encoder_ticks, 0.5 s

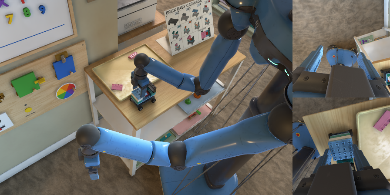R joints 18 -2 115 0 -113 -48, 395 -320 125, 0 0 -100, 49 -87 0, 58. L joints -11 40 75 0 -115 11, 635 111 241, 0 0 -100, 0 -100 0, 94. Torso joints 716. Base. Camera 568 489 1155, -16 -59 -79, -98 15 8
2257,2027,3360,2047,758,1506,58,1926,2501,2900,2048,742,2170,94,716,0,0,2048

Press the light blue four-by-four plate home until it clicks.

2257,2023,3347,2047,774,1505,38,1926,2502,2899,2048,743,2170,94,716,0,0,2048
